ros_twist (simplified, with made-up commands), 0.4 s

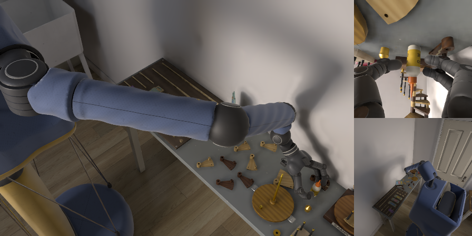R 823 -805 838, 12 -76 -63, 99 17 -1, 46, tips 0 -35 159, 15 34 160, -15 33 160. Base. Camera 57 -1063 2033, 34 56 -75, 82 -57 -5

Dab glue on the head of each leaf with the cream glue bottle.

twist: {linear: {x: 0.001, y: 0.000, z: 0.000}, angular: {x: 0.00, y: 0.00, z: 0.00}}
gripper: {position: 0.036}
thumb: {thumb_x: 0.000, thumb_y: 0.016, thumb_z: 0.000}
index: {index_x: 0.000, index_y: -0.017, index_z: 0.000}
middle: {middle_x: 0.000, middle_y: -0.018, middle_z: 0.000}
cmd_vel: {linear: {x: 0.000, y: 0.000}, angular: {z: 0.000}}
